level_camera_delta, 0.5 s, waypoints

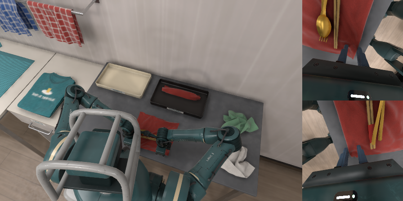R 34 1095 391, 0 100 0, 29 0 96, 27. L -135 1096 443, 0 100 0, -28 0 -96, 28. Base. Camera 1122, -2 83 56, 100 3 0

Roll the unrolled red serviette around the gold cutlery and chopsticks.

R500515502500500500492 L500514500500500500491
